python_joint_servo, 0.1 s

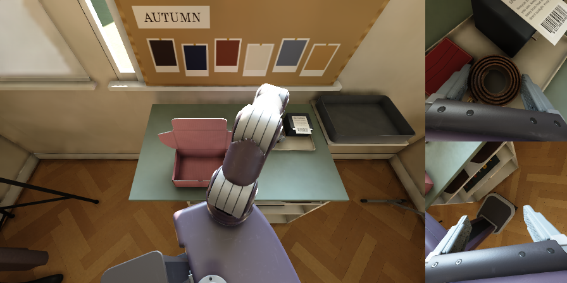R joints 20 1 11 134 37 44 89, 316 -180 1094, 8 42 -90, 67 -69 -26, 94. L joints 44 47 49 64 126 24 26, 486 493 837, 62 13 -77, 21 -98 0, 86. Torso joints 772. Base. Head 70 57. Camera -34 68 1635, 19 52 -84, 94 -34 0
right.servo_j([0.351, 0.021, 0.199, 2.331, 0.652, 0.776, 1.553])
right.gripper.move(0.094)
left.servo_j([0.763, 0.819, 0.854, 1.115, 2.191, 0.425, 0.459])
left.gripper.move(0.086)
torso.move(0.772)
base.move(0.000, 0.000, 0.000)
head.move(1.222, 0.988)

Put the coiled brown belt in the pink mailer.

right.servo_j([0.352, 0.019, 0.199, 2.332, 0.652, 0.776, 1.551])
left.servo_j([0.764, 0.762, 0.849, 1.164, 2.168, 0.419, 0.482])
left.gripper.move(0.070)
head.move(1.220, 0.987)
